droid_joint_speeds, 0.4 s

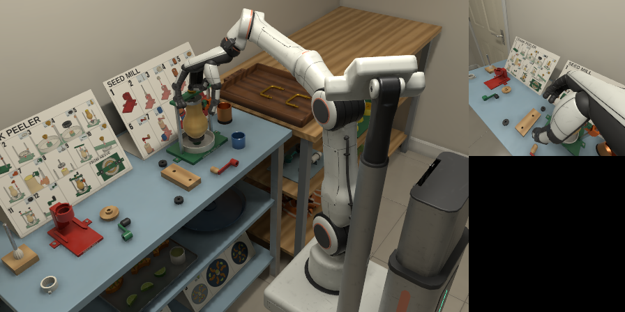R joints 22 4 83 14 91 -64, 592 -13 262, -9 38 -92, 95 32 4, 80, tips 21 11 177, 33 114 178, 9 111 178, -14 57 94, -30 56 85. Torso joints 334. Base. Camera -325 853 985, 53 -60 -59, -77 -64 -4

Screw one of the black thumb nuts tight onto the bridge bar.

[-0.32, -0.14, 0.50, 0.12, -0.38, -0.38, 0.63, 0.000, 0.037, 0.000, 0.000, -0.023, 0.000, 0.000, -0.021, 0.000, 0.000, 0.000, 0.000, 0.000, 0.000, 0.000, 0.000, 0.000, 0.000, 0.000]
